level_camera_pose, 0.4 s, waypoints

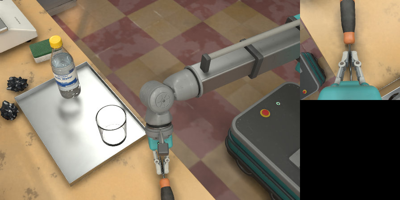R 32 785 376, 8 82 -57, -99 0 -14, 5. Camera 801, 0 79 61, 100 0 0
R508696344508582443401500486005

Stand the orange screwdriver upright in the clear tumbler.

R508671344508582443401500486000
